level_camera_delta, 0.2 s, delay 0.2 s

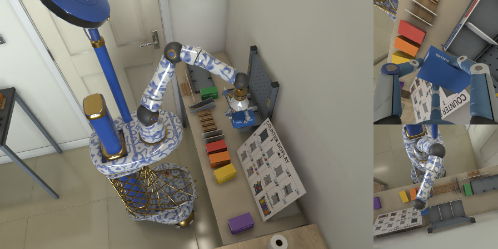R 176 1148 927, 1 100 -1, 98 -1 19, 58, tips 0 -35 146, 33 19 146, -33 19 146. Base. Camera 2217, -6 79 61, 100 8 0

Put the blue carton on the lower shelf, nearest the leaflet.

R541519577501499500485t500508498i484495496m516496496 B500500500
